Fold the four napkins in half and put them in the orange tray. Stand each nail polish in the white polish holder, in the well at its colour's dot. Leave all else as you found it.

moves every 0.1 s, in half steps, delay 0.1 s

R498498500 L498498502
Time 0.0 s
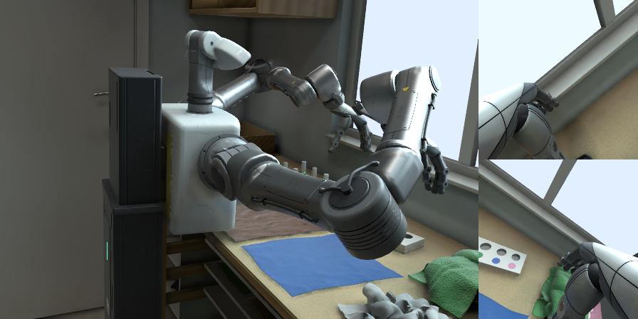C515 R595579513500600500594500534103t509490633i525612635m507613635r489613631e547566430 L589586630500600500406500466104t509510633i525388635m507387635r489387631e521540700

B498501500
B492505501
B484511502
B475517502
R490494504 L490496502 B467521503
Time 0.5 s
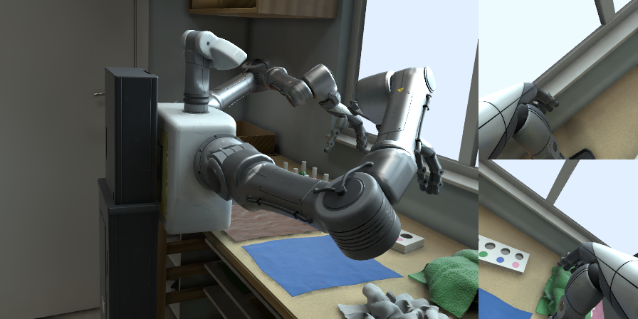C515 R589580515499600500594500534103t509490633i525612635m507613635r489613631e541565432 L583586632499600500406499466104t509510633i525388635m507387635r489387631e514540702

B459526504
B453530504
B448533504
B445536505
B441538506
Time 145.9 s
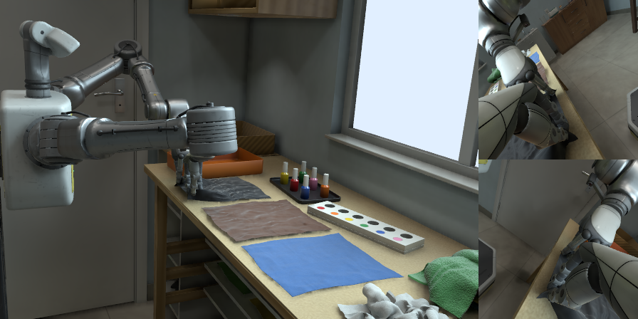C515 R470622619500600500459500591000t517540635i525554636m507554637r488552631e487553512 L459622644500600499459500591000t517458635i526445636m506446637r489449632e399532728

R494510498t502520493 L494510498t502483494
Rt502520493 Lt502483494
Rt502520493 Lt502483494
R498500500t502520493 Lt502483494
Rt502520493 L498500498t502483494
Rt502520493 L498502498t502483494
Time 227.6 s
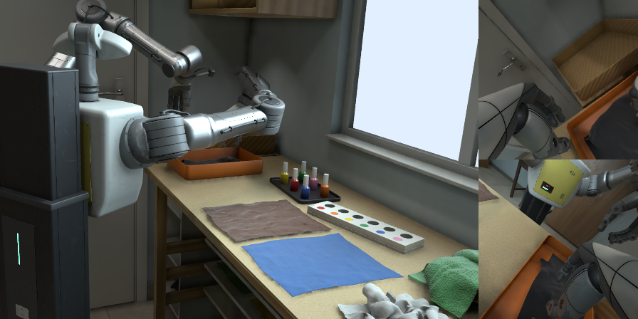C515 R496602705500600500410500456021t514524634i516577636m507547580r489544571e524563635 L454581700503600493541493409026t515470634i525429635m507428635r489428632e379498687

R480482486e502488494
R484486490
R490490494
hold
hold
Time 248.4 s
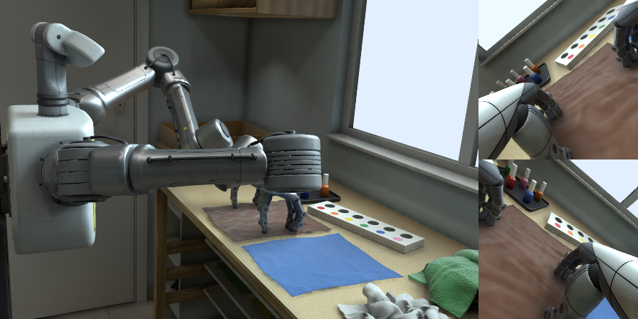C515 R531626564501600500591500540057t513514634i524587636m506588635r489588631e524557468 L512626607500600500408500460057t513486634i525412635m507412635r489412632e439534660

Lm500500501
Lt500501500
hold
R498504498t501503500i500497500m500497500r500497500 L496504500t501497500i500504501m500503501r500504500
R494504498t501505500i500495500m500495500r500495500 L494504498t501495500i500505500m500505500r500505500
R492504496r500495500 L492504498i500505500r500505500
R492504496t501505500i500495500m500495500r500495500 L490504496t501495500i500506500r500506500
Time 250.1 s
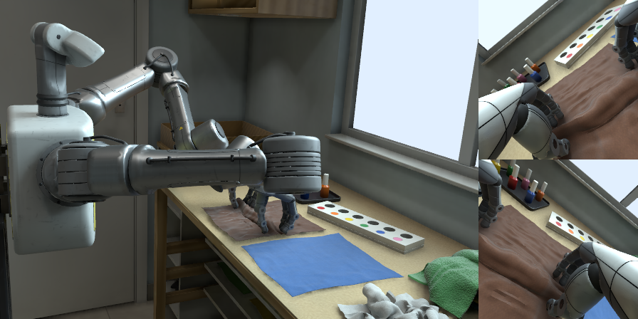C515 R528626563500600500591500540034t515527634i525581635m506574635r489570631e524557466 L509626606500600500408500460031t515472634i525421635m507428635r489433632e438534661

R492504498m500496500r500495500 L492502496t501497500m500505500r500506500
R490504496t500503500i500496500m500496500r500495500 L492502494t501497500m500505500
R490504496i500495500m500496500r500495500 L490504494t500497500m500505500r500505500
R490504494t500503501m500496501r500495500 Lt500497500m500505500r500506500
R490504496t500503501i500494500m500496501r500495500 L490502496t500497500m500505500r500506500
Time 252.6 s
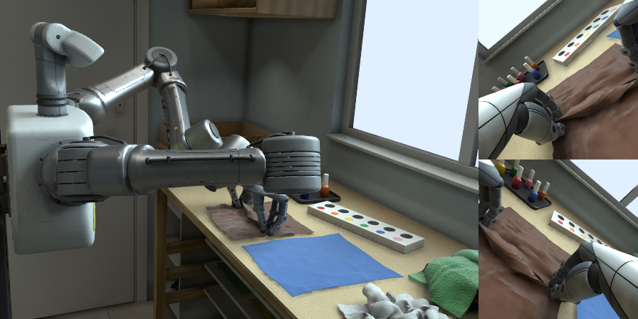C515 R524625561500600500591500541000t517545636i525559636m506558636r489551632e524557466 L505626604500600500408500460000t519447632i524429634m506438635r489435632e438534661

Rt503524491m500493497 Lt501486494
Rt503524491i498487495 Lt501486494i500502500
Rt503524491 Lt501486494
R500498498t503524491 L498498500t501486494
R500494500t503523491 L498492500t501486494m500508498r500501500
R500484500t503523491 L498484502t501486493
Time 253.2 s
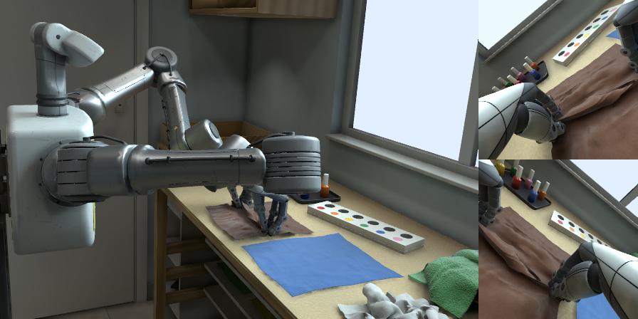C515 R524625561500600500591501540000t518547635i526558636m507556635r489551632e524557466 L505626604500600500408500460000t519446633i524429634m506438635r489435632e438534661

R498474500500502498500t503523491 L498474500t501486494i500503499
R496466498t503523491 L498466500t501486494
R496464498t503523491 L498460500t501487494m500509496
R498460500t502522491 L498460500t501487494
R498460500t502522491 L498460498t501487494
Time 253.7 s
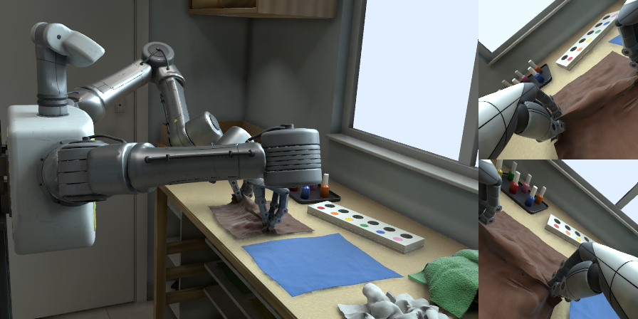C515 R524618561500600500592500540000t518548635i526558636m507556635r489551632e523552465 L505618604500600500408500460000t520444632i524429634m506437636r489436632e434529661

R498462498t502522491 L498460498t501487494e488472490
R498460500t502522491 L498460500t501487494e486472490
R498460500t502522491 L498460500t501487494
R498460500t502522491 L498460500t501487494
R500460498t502522491e492472494 L498460498t501487494
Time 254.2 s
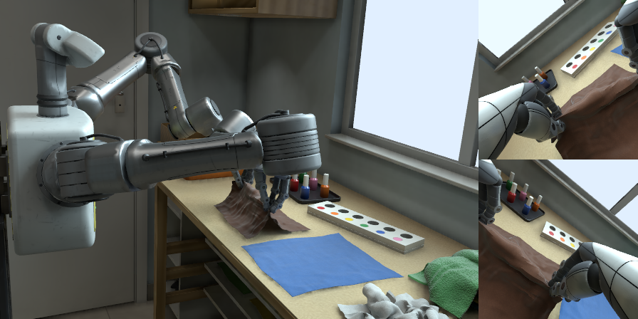C515 R524609561500600500592500540000t518548635i526558636m507556635r489551632e521547464 L505609604500600500408500460000t520444632i524429634m506437636r489436632e431523660

R500460498t502522491e492472496 L498460498t501487494
R498460500t502522491e494478496 L498460500t501487494
R498460500t502522491e494480496 L500460500t501487494
R498460500t502522491e492476496 L500462500t501487494
R498460500t502522491 L498460500t501487494
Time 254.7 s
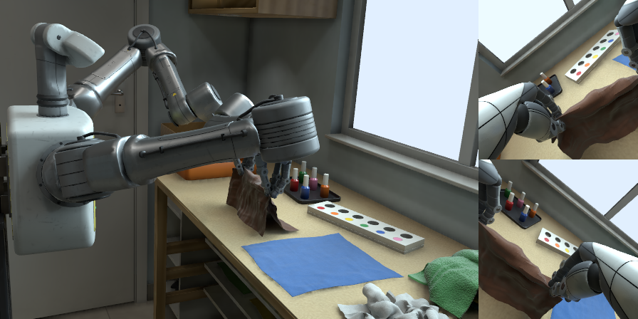C515 R524599561500600500592500540000t518548635i526558636m507556635r489551632e519540463 L505599604500600500408500460000t520444632i524429634m506437636r489436632e426517658

R498460500t502522491 L498460500t501487494
R498460500t502522491 L498460498t501487494
R498464498t502522491 L498464498t501487494
R498468498t502522491 L498468498502500500500t501487494
R498474500t502522491 L498476500t501487494
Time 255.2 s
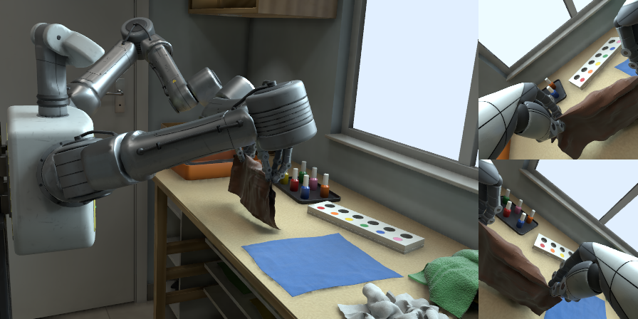C515 R524590561500600499592500540000t518548635i526558636m507556635r489551632e517534462 L505590604500600500408500460000t520444632i524429634m506437636r489436632e422512657

R498480500t502522491 L498480500t501487494
R498488500t502522491 L498488500t501487494
Rt502522491 Lt501487494e500494496
Rt502522491 Lt501487494
Rt502522491 Lt501487494
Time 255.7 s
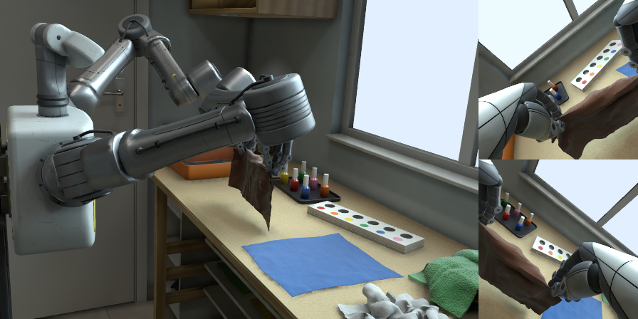C515 R524586561500600499592500540000t518548635i526558636m507556635r489551632e516532462 L505586604500600500408500460000t520444632i524429634m506437636r489436632e421510656

R498500498502500500500t502522491 Lt501487494
Rt502522491 Lt501487494
Rt502522491 Lt501487494
Rt502522491 Lt501487494
Rt502522491 Lt501487494
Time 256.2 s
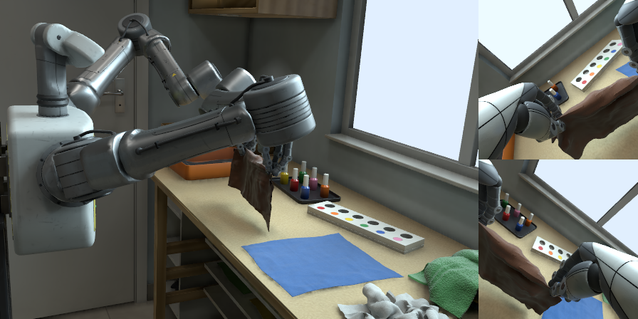C515 R524586561500600500592500540000t518548635i526558636m507556635r489551632e516533462 L505586604500600500408500460000t520444632i524429634m506437636r489436632e421510656

Rt502522491 Lt501487494
Rt502522491 Lt501487494
Rt502522491 Lt501487494
Rt502522491 Lt501487494
R500496498500498500500t502522491 L498496498500498498500t501487494
R506494496500496500500t502522491 L498494494500494498500t501487494
R512490494500492500500t502522491 L496490486500490500500t501487494
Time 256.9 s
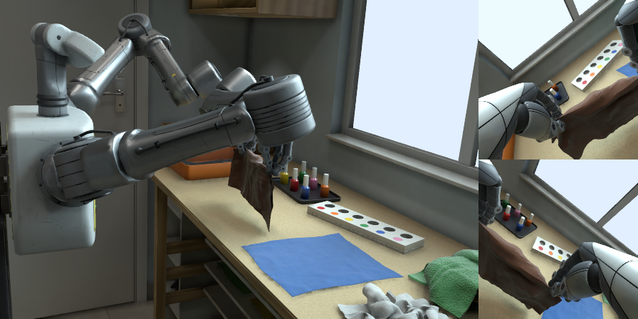C515 R524585561500600500591500541000t518548635i526558636m507556635r489551632e516533462 L505586604500600500409500459000t520444632i524429634m506437636r489436632e421510656

R516486490500486500500t502522491 L494486478500486500500t501487494
R520484488500482500500t502522491 L494484472500484500500t501487494
R524480486500480500500t502522491 L494482470500480500500t501487494
R528480486500478500500t502522491 L496480466500478500500t501487494
R528478486500478498500t502522491 L496480466500478500500t501487494
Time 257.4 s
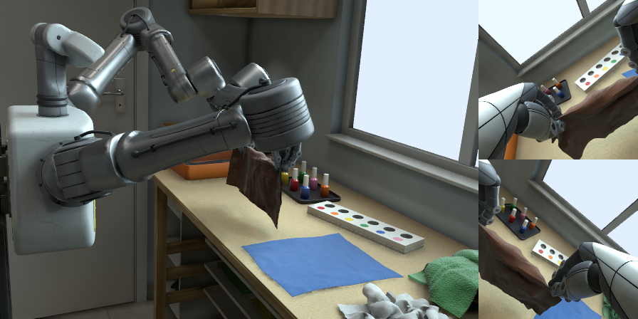C515 R530582559500600500585500553000t518548635i526558636m507556635r489551632e515534456 L504582598500600500416500446000t520444632i524429634m506437636r489436632e424505650

R526478488500478500500t502522491 L496478464500478500500t501487494
R524476490502478500500t502522491 L496476466500478502500t501487494
R524476490502478500500t502522491e492500480 L496474466502478502500t501487494
R524476490500478498500t502522491e492496484 L496474464502478500500t501488494
R524476492500478498500t502522491 L496478462500478500500t501488494
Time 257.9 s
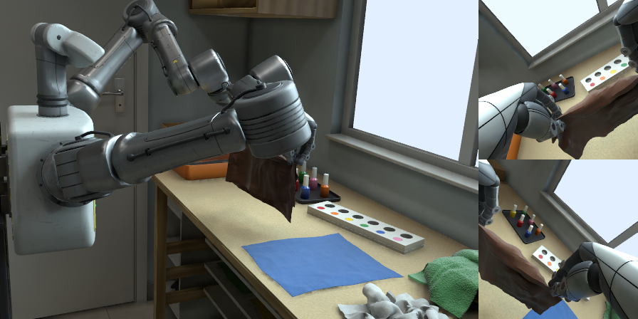C515 R537576555500600500571500570000t518548635i526558636m507556635r489551632e512534448 L504576588500600500429500429000t520444632i524428634m506437636r489436632e430497635

R524482492500478500500t502522491 L498484464500478500500t501488494e520480446
R522490494500478500500t502522491 L500490464500478500500t501487494e522484444
R522496494500478500500t502522491 L500494462500478500500t501487494e524488446
R520498494502478500500t502522491 L500498462500478500500t501488494e526492448
R520498494500478500500t502522491 L500498462500478500500t501488494
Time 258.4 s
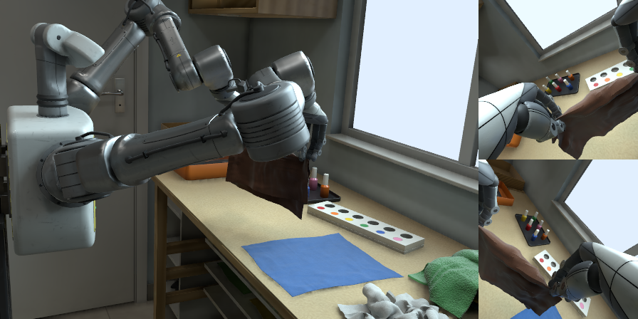C515 R543574554500600500558500582000t518548635i526558636m507556635r489551632e511535446 L504574579500600500443500418000t520444632i524429634m506437636r489436632e434494624

R520498496500478498500t502522491 L500498462500478500500t501488494
R518498498500478500500t502522491 L502498462500478500500t501488494
R518498498500478500500t502522491 L502500462500478500500t501488494
R516496496500478500500t502522491 L504498462500478500500t501488494
R516496496500478500500t502522491 L504498462500478498500t501488494
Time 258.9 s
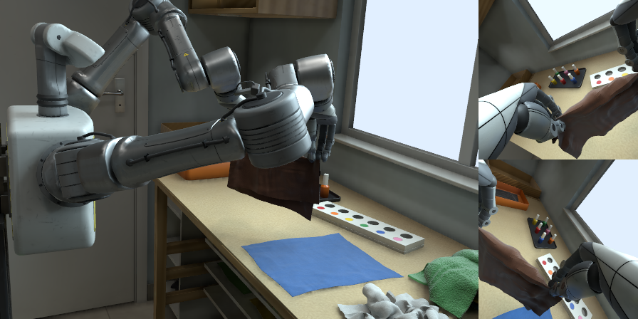C515 R549574552500600500540500592000t518548635i526558636m507556636r489551632e512537446 L505574569500600500461500408000t520444632i524429634m506437636r489436632e440492610

R516498498500478500500t502522491 L506498460500478498500t501488494
R514498498500480498500t502522491 L506498464500480500500t501488494
R510498498500482498500t502522491 L506498468500484500500t501488494
R508498500500486500500t502522491 L502498476500486500500t501488495
R504498500500490500500t502522491 L500498482500490500500t501488495
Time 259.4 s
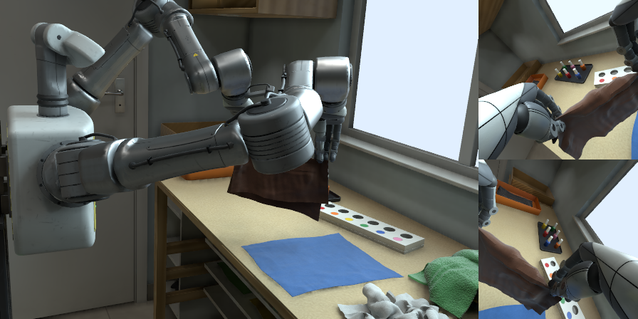C515 R553574551500600500523500597000t518548635i526558636m507556636r489551632e514540447 L507574560500600500477500403000t520444632i524429634m506438636r489436632e445493598

R502498502500492500500t502522491 L500498488500494500500t501488495
Rt502522491 Lt501488494
Rt502522491 Lt501488494
Rt502522491 Lt501488494
Rt502522491 Lt501488494
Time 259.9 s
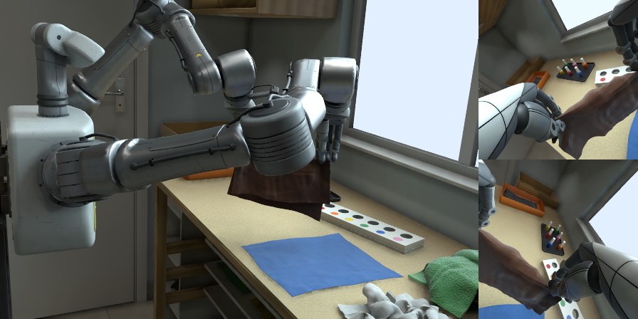C515 R554574551500600500519500598000t518548635i526558636m507556636r489551632e515541449 L508574557500600501481500402000t520444632i524428634m506437636r489436632e446494594

Rt502522491 Lt501488494
Rt502522491 Lt501488494
Rt502522491 L496500502t501488494
Rt502522491 Lt501488494
Rt502522491 Lt501488494
Rt502522491 Lt501488494
Rt502522491 Lt501488494
Rt502522491 Lt501488494
Rt502522491 Lt501488494 B502503508
Rt502522491 Lt501488495 B506509522
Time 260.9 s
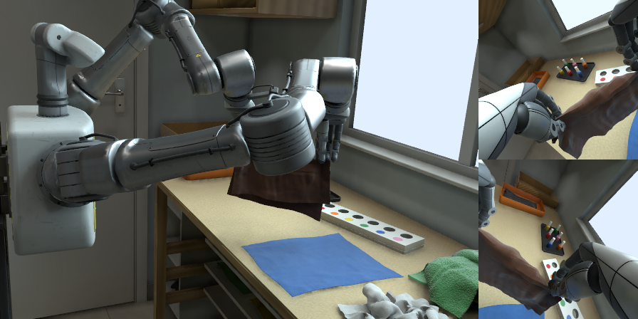C515 R554574551500600500519500598000t518548635i526558636m507556636r489551632e515541449 L507574558500600501481500402000t520444632i524428634m506437636r489436632e446494594

Rt502522491 L498498506t501488495 B511516539
Rt502522491 L498498512498498500500t501488494 B515521554
R498498508t502522491 Lt501488494 B518525565
Rt502522491 Lt501488494 B519528571
Rt502522491 Lt501488494 B519529571
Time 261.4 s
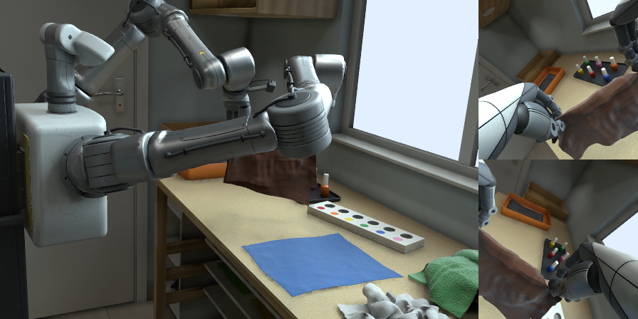C515 R548574598500600500499500600000t518548635i526558636m507556636r489551632e530541489 L501574595499600500502500400000t520444632i524428634m506437636r489436632e434494618

Rt502522491 Lt501488494 B517526566
Rt502522491 Lt501488494 B515522556
Rt502522491 Lt501488494 B511517543
Rt502521491 Lt501488494 B507510527
Rt502521491 Lt501488494 B504504513
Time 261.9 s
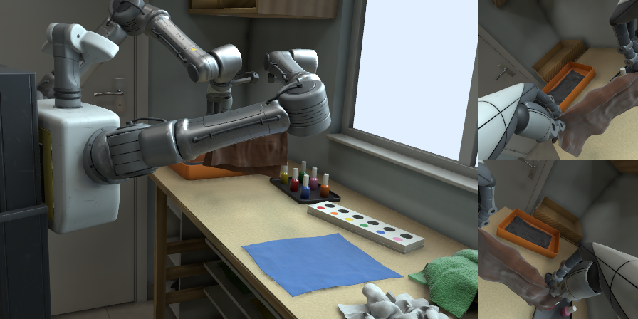C515 R534574638500600500481500598000t518549635i526558636m507557636r489551632e536540527 L489574627500600500520500402000t520444632i524428634m506437636r489436632e418494637

Rt502521491 Lt501488495 B510504516
Rt502521491 Lt501488495 B520508532
Rt502521492 Lt501488494 B530512550
Rt502521492 Lt501488494 B536515560
Rt502521492 Lt501488494 B538516562
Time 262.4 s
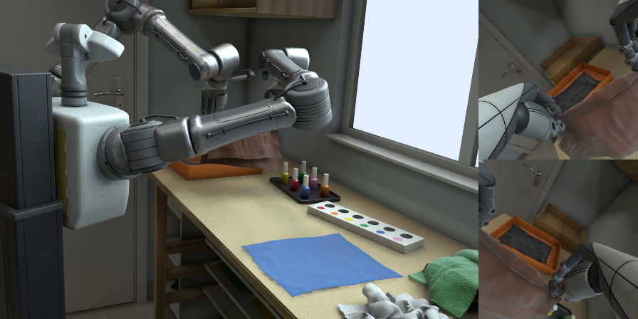C515 R527574668499600500468500595000t518549635i526558636m507557636r489551632e542541559 L483574651499600500532500405000t520443632i524428634m506437636r489436632e411494652

Rt502521491 Lt501488494 B535514556
R496492488t502521491 Lt501488494 B526511543
Rt502521491 Lt500488494 B514506524
Rt502521491 Lt500488494
Rt502521491 Lt500488494
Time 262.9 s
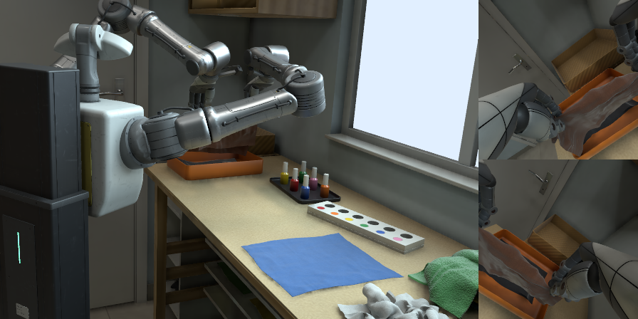C515 R515574696500600500457500590000t518549635i526558636m507557636r489551632e545540589 L474574673500600500544500410000t520443632i524428634m506437636r489436632e403494665

Rt502521491 Lt500488494
Rt502521492 L498502504t500488494
Rt502521492 Lt500488494
Rt502521492 Lt500488495
Rt502521491 Lt500488495
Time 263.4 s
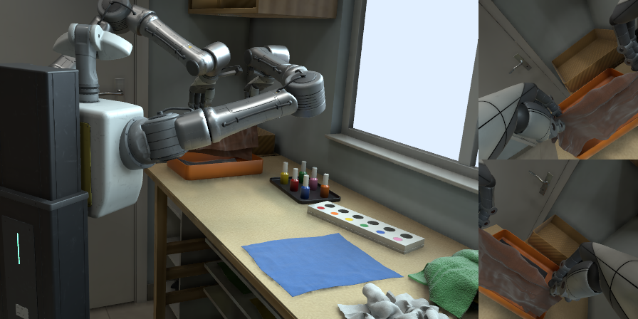C515 R515574696500600500457500590000t518549635i526558636m507557636r489551632e545541589 L474574673499600500544500410000t520443632i524428634m506438636r489436632e403494665

Rt502521491 Lt501488494
Rt502521491 Lt500488494
Rt502521491 Lt500488494
Rt502521491 Lt500488494
Rt502521491 Lt500488494
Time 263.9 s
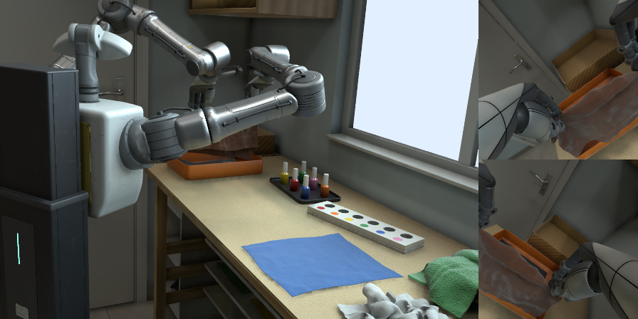C515 R515574695500600500457500590000t518549635i526558636m507557636r489551632e545541589 L474574673499600500544500410000t520443632i524428634m506437636r489436632e403494665

Rt502521491 Lt500488494
Rt502521491 Lt500488494
Rt502521491 Lt500488494
Rt502521491 Lt500488495
Rt502521491 Lt500488495
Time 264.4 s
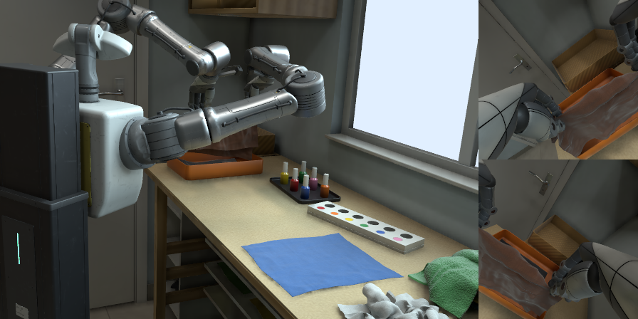C515 R515574695500600500457500590000t518549635i526558636m507557636r489551632e545541589 L474574672499600500544500410000t520443632i524428634m506437636r489436632e403494665

Rt502521491 Lt501488494
Rt502521492 Lt500488494r500501500
Rt502521492 Lt500488494m500510496
Rt502521491 Lt500488495
Rt502521491 Lt500488494
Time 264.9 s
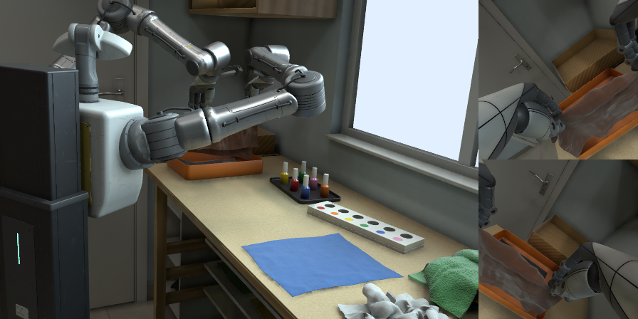C515 R515574695500600500457500590000t518549635i526558636m507557636r489551632e545541589 L474574672499600500544500410000t520443632i524428634m507437636r489437632e403494665

Rt502521491 Lt501488494
Rt502521491 Lt501488494i499505499
Rt502521491 Lt501488495
Rt502521491 Lt501488495
Rt502521491 Lt501488494
R496498502t502521491 L494498502t501488494i500505499
R492498506t502521491 L490498508t501488494
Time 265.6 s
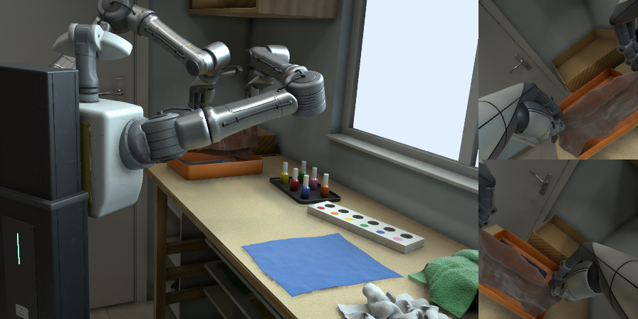C515 R515574695500600500457500590000t518549635i526558636m507557636r489551632e545541589 L474574672499600500544500410000t520443632i524428634m507437636r489437632e403494665

R486500510t502521491 L486500514500502500500t501488495
R482502516500502500500t502521491 L482504520t501488495
R482504516t502521491 L480506522500502498500t501488495
R484506514500502498500t502521491 L480510522500502498500t501488494
R488512510t502521492 L484516518t501488495
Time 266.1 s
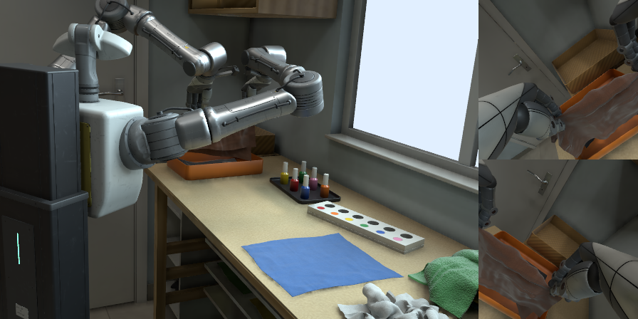C515 R513575699500600500458500591000t518549635i526558636m507557636r489551632e544541593 L471575677500600500543500410000t520443632i524428634m507437637r489437632e399494669

R492518506500502500500t502521492 L488522514500502500500t501488495
R494526504t502521491 L490530510t501488495
R494530502500502500500t502521491 L492536508500502500500t501488494
R494530502t502521491 L494538506500502500500t501488494
R496528502t502521491 L494536504t501488494
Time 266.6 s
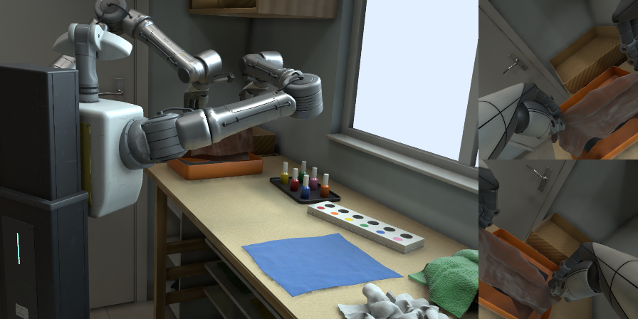C515 R511580700500600500459500591000t518549635i526558636m507557636r489551632e544543594 L469582680500600500541500409000t520443632i524428635m507437637r489437632e399496673

R496528500502502500500t502521491 L494534504t501487495m499511496
R496528500t502521491 L496534502t501487495
R496528500t502521491 L496534502500502498500t501487495
R496528502t502521491e500508506 L496532502t501487494i499506499r500501500
R496532502t502521491 L496530502t501487493
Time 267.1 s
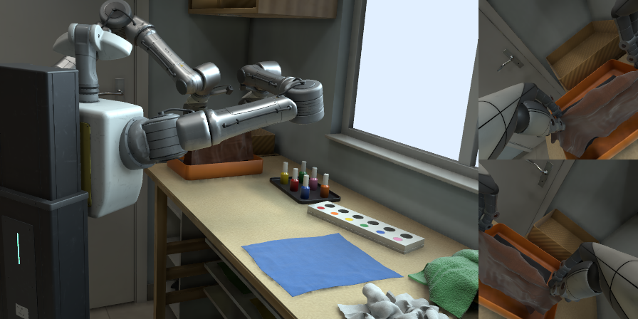C515 R511588701500600500460500592000t518549635i526558636m507557636r489551632e545547594 L469591681500600500540500408000t520443633i525428635m506438637r489437632e401500675

R496534502t502521491 L494530502t501487493
R494534504498498500500t502521491 L494528502500498500500t501486494
R494532508t502521491 L496528504498498500500t501486494i500506498e512512506
R492526512498498498500t502521492 L494524506t501486494
R490522514498500496500t502521492 L492520510496498498500t501486494
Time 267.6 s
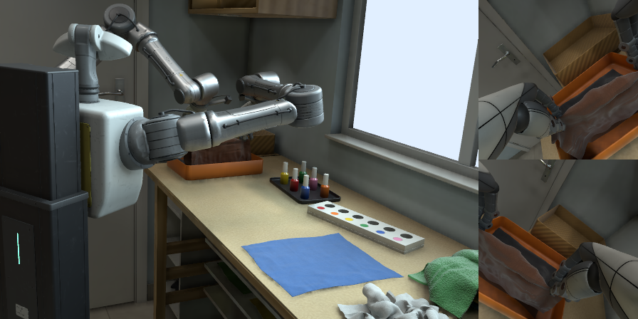C515 R510598702500600499459501591000t518549635i526558636m507557636r489551632e545550596 L468600682500600499541499409000t520443633i524428635m506438637r489438632e404504677

R490516512496500498500t502521491 L492516510t501486493
R492510510t502521491 L492512508t501486494
R494504508498498498500t502521491 L494506504498500498500t501486494
Rt502521491 Lt501486494
R496498500t502521491 Lt501486493
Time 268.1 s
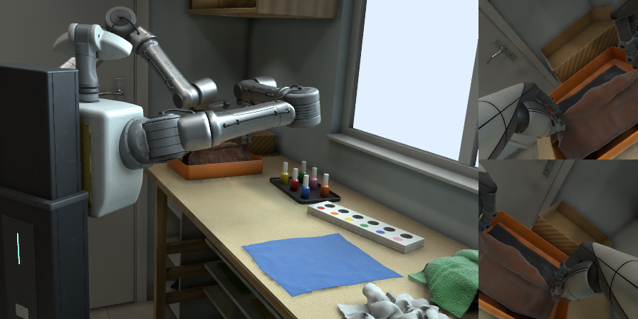C515 R509601705501600497459504591000t518549635i526558636m507557636r489551632e544551600 L467604684501600497542497409000t520443633i525428634m506438637r489438632e403505680

Rt502521491 Lt501486493
Rt502521491 Lt501486493
Rt502521491 Lt501486494
Rt502521491 Lt501486494
R496498500t502521491 Lt501486494
Rt502521491 Lt501486494
Rt502521491 Lt501486494
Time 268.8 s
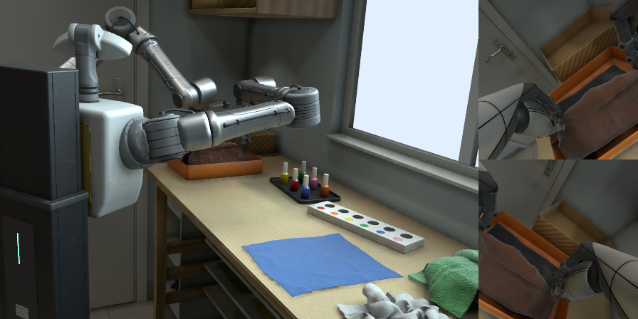C515 R509601705502600497458504591000t518549635i526558636m507557636r489551632e544551600 L467604684502600497541496409000t520443633i525428634m506438637r489438632e403505680

Rt502521491 Lt501486494
Rt502521491 Lt501486493
Rt502521491 Lt501486493
R494498504t502521491 L496498504t501486493
R492498508t502521491 L494498508t501486494
R490498514498500500500t502521491 L490500512498498498500t501486494
R488500520498498498500t502521491 L488502514t501486494
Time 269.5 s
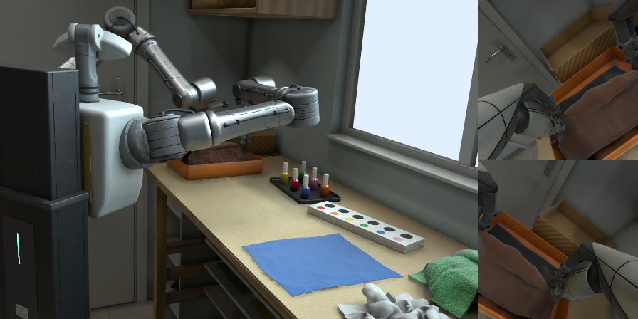C515 R508601707502600496458504591000t518549635i526558636m507557636r489551632e543551602 L466604686502600496542496409000t520443633i525428634m506438637r489438632e402505681

R484500524498498498500t502521491 L488502518498498498500t501486494
R484502524498498498500t502521491 L488502520496498498500t501486494
R484502524498498498500t502521491 L488502518t501486494
R486504522498498498500t502521491 L488504518498498498500t501486493
R486506522498500498500t502521491 L488506518t501486493
